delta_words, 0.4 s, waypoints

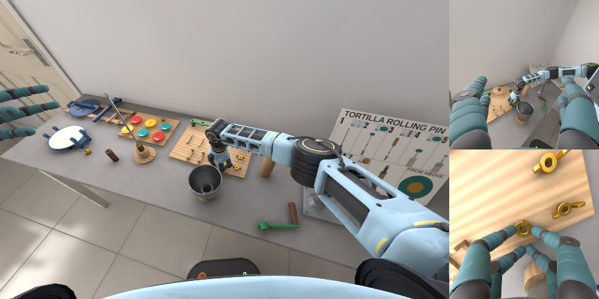R -21 634 393, 0 100 0, 69 0 -72, 22, tips 19 -19 131, 19 19 131, -19 9 132, -19 -5 128. L -368 210 261, 91 7 40, 40 -26 -88, 112, tips 19 66 131, 19 -66 131, -19 -66 131, -19 66 131. Base. Camera 1441, 0 79 61, 100 0 0

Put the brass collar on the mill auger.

R right 1 up 13 away 1 tipaway 0 close 15t500506498i500493498m500491496r500502499 L right 0 tipaway 0 B500501500
